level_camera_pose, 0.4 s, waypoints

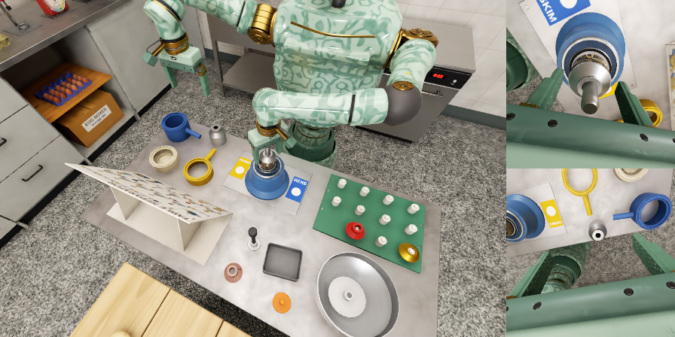R -209 433 607, 1 100 1, -90 1 43, 110. L 25 601 469, 0 100 0, -88 0 -48, 73. Base. Camera 758, -3 82 57, 100 4 0
R448608402501600501410501543110 L506650367500600500412500452073 B500500500

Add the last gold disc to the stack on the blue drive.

L508634366500600500412500452073
